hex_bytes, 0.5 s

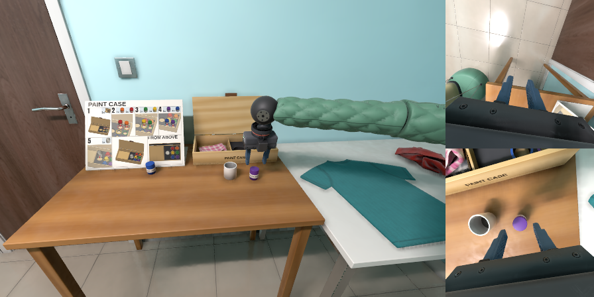R 128 357 599, -2 98 18, 100 0 10, 55. L -712 282 431, -1 100 0, -5 0 100, 29. Base. Camera 1245, 0 45 89, 100 0 0

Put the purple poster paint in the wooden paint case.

7FB8089E28008008008008007FF800800800800BD8800800800
